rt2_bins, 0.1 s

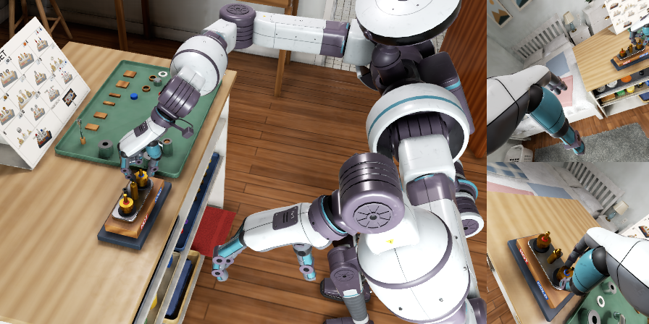R 779 207 948, 0 0 -100, 93 36 0, 15, tips 20 33 154, 25 82 155, 9 55 87. L 451 679 1228, 1 0 -100, -100 0 -1, 119, tips 21 14 152, 30 -130 154, 6 -130 154. Camera 505 1171 1927, 0 -73 -68, -100 -6 6

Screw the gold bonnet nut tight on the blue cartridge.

0 128 128 128 128 128 128 218 128 126 129 129 131 129 128 128 128 128 128 128 128 128 128 0 128 128 128 128 128 128 128 128 128
